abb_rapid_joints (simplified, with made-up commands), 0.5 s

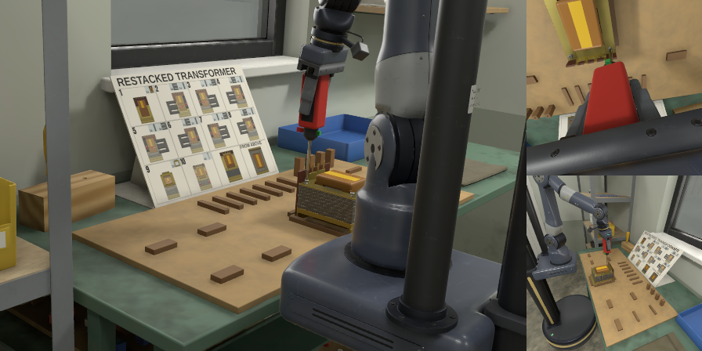R joints 36 13 100 8 61 -47, 382 -198 1129, 18 3 -98, -14 99 1, 42. Torso joints 586. Base. Camera -398 908 1375, 60 -75 -28, -77 -64 6
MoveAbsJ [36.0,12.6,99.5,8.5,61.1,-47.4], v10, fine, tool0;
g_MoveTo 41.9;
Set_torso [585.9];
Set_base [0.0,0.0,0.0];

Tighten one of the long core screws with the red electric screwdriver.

MoveAbsJ [35.9,13.2,100.3,8.3,59.9,-47.4], v10, fine, tool0;
g_MoveTo 31.9;
Set_torso [584.8];
Set_base [0.1,0.0,0.0];
